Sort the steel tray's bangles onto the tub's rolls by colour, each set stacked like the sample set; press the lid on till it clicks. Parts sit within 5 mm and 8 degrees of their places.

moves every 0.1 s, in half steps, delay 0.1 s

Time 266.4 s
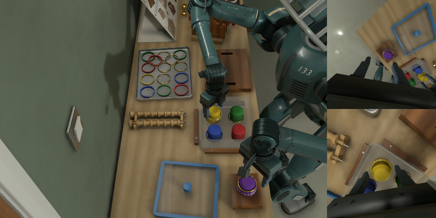C552 R524794477500600500573500568073e515717547 L545746376500600500441500581060e616710363

R467456564e519494574
R459488583501496498500e519512586
R457504591504496497500
R455506594503496499497
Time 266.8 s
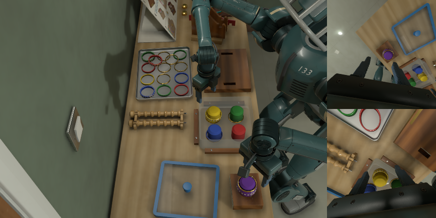C552 R517787492501600500572499570073e519715562 L545746376500600500441500581060e616710363

R454508593503496499497
R455510591503496499500
R455512591503496499500e537526566
R455512591
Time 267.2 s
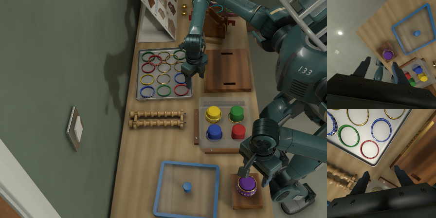C552 R507789512502600502569497572070e526723581 L545746376500600500441500581060e616710363

R455512591503498499500
R456514592504496497500
R455514590
R455514591503496499500
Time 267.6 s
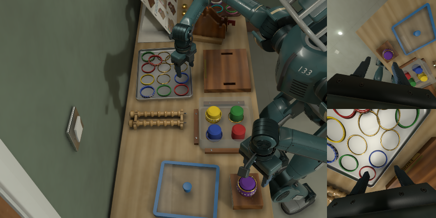C552 R497791533504600503568495574070e534729593 L545746376500600500441500581060e616711363

R457514591503496499500e527516526
R455514590503496499500
R459512580
R466510570501498498500
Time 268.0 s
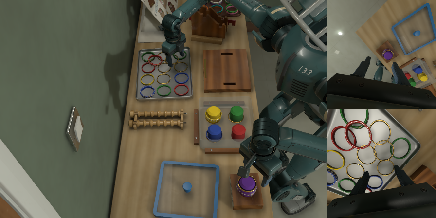C552 R486795555505600504565494575070e541735600 L545746376500600500441500581060e616710363

R478506545
R488504526502498501500
R494500511
R498500504
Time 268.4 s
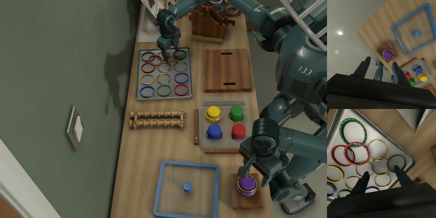C552 R483796562505600505564493576070e542736601 L545746376500600500441500581060e616710363

hold
hold
R498512499498500499500
R498524499496500498500
R500530500
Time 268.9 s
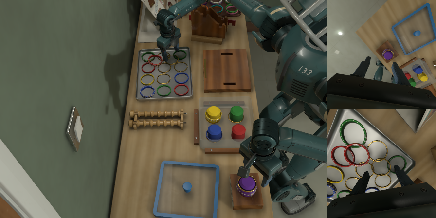C552 R483797562505600504564493576070e542736601 L545746376500600500441500581060e616710363

R500528500
R500520500
R500512500
hold
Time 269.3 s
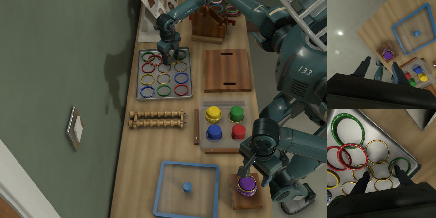C552 R483803562506600503564494576070e542737601 L545746376500600500441500581060e616710363

hold
R500500500500500500488
hold
hold
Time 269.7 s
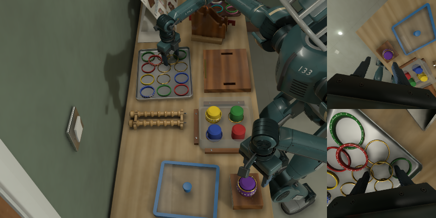C552 R483803562506600503564494576068e542737601 L545746376500600500441500581060e616710363

hold
R500496500
R502476496500500500496
R509456484
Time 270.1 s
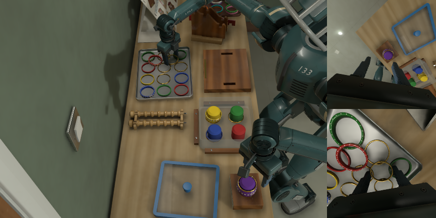C552 R483803562506600503564494576061e542737601 L545746376500600500441500581060e616710363

R527458455499500502500
R544468428
R552478414
R553484408498500499500
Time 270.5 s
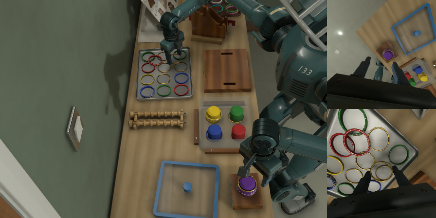C552 R488795553504600503564495576061e542736601 L545746376500600500441500581060e616710363

R553488408
R553488408497500501500
R552488410e467472464
R554488409e463466455
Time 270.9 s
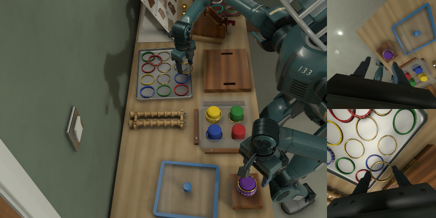C552 R500791532504600502564496576061e536732596 L545746376500600500441500581060e616710363

R553486411499500502500
R553486408
R552490410
R554490406e459466421
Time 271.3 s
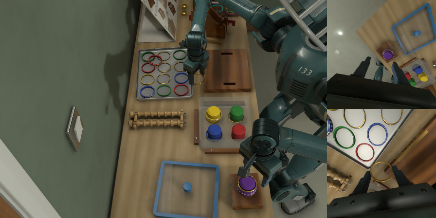C552 R511789512503600502565497576061e527725584 L545746376500600500441500581060e616711363

R553492408497500501500e465464417
R553496408e469470410
R554498409e473476403
R554498406497500501500e480478400
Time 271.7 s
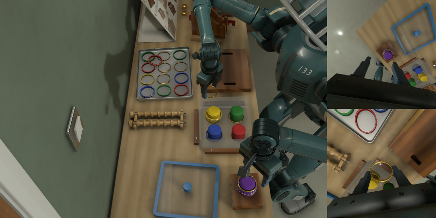C552 R523787492502600502565497576061e519718565 L545746376500600500441500581060e616710363

R553498408
R553496408499500502500
R552496410
R553500411
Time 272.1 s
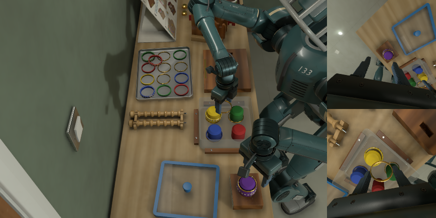C552 R535787472501600501565498576061e516714542 L545746376500600500441500581060e616710363

R546506420497500501500e514492412
R537510436
R521510461
R506510485
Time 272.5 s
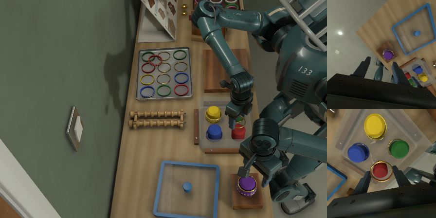C552 R545788454500600501565499576061e518712521 L545746376500600500441500581060e616710363

R500508496
R500504500
hold
hold
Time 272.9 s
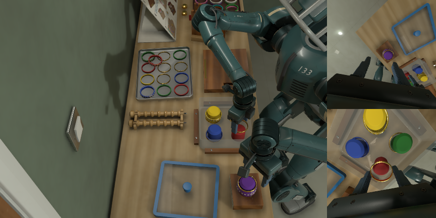C552 R546789452500600500565500576061e518713519 L545746376500600500441500581060e616710363

hold
R498518499
R497536501
R497548501
R500550500
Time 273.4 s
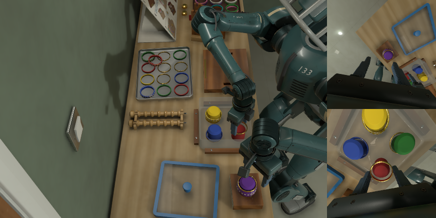C552 R546793452500600500565499576061e518715518 L545746376500600500441500581060e616710363

R500546500
R500540500
R498526499
R500514500500500500510
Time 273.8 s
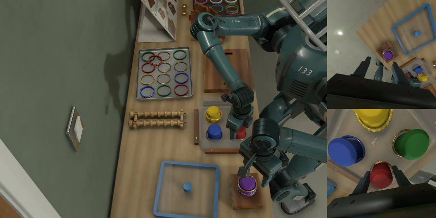C552 R546804452500600500565500576061e517721516 L545746376500600500441500581060e616710363

R500504500500500500509
hold
hold
hold
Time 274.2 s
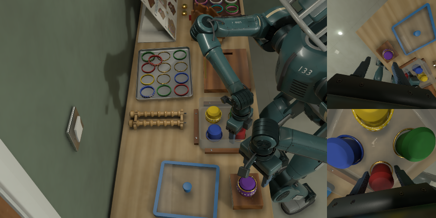C552 R546805452500600500565499576070e516722515 L545746376500600500441500581060e616710363

hold
R500474500
R499448502
R491426509
R478416520e506456544
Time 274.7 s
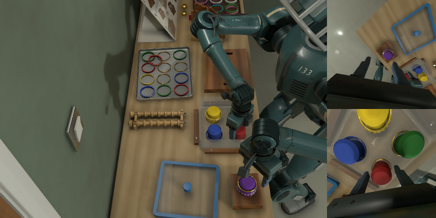C552 R546798453500600500565500576070e517719517 L545746376500600500441500581060e616710363

R455444541500502500500
R431478560
R421498569500502500500
R419500569500504500500
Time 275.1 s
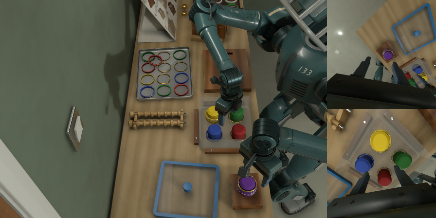C552 R534787463500600500566500575070e516714531 L545746376500600500441500581060e616711363

R421502569502504501500
R421502569e503510577
R419502569502502501500e508510573
R418502571500504500503e510514569
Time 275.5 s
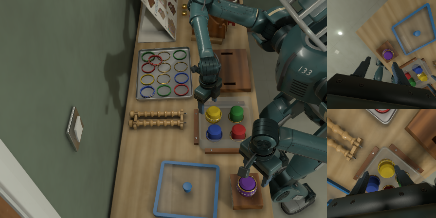C552 R514788480500600500568500574070e516718554 L545746376500600500441500581060e616711363

R421506569500504500500
R420508568502504501500
R421516569
R422522567500502500500
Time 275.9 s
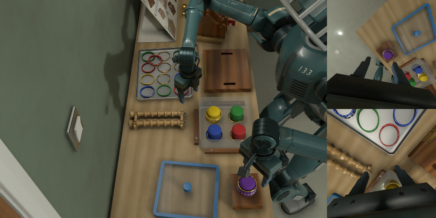C552 R498789494500600500569500572073e517721564 L545746376500600500441500581060e616710363

R422526567500504500500
R423526565e507516524
R431526560501502503500e505512516
R441520550501504503500
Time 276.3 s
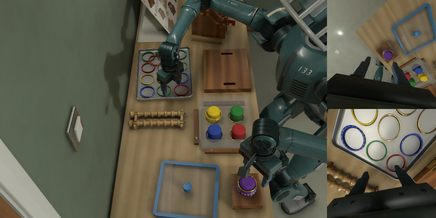C552 R481795509501600500571499571073e519726571 L545746376500600500441500581060e616710363

R461514533
R481506517
R492502507
R496500503
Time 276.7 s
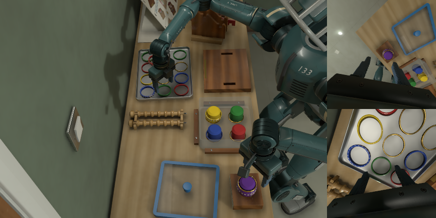C552 R474798515500600500572500570073e519729573 L545746376500600500441500581060e616710363

hold
R500500500
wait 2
R500514500497500496500
R500526500496500495500
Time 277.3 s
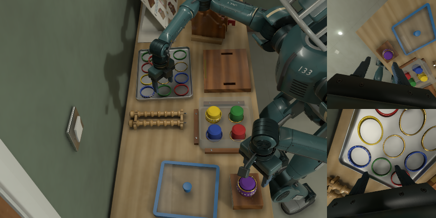C552 R474798515500600500572500570073e519729573 L545746376500600500441500581060e616710363

R500532500
R500528500
R500520500
R500510500
